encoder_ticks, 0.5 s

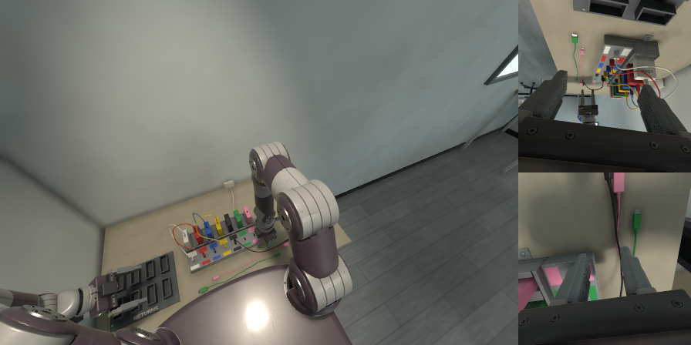R joints 0 35 51 98 -100 3 5, 314 -196 74, -7 -5 -100, -99 -8 7, 42. L joints 50 30 42 100 -133 -48 -2, 298 281 192, 15 -67 -73, 99 8 13, 94. Torso joints 846. Base. Camera 15 -29 913, 61 -26 -75, -39 -92 0
2044,2448,2627,3164,915,2077,2109,42,2615,2385,2524,3188,535,1497,2021,94,846,0,0,2048

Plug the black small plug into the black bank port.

1839,2559,2764,3044,931,2535,2302,42,2615,2391,2508,3200,537,1498,2019,94,845,0,0,2048
